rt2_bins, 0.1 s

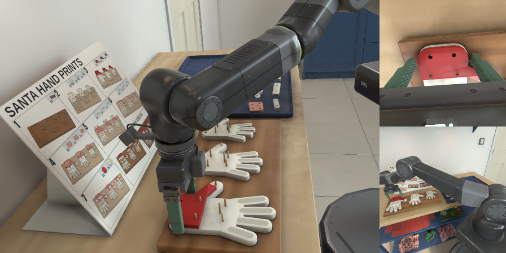R 774 282 45, 0 0 -100, -41 -91 0, 98. Base. Camera 837 840 497, -14 -88 -46, -97 21 -10

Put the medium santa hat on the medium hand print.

0 126 123 134 129 128 128 28 128 128 128
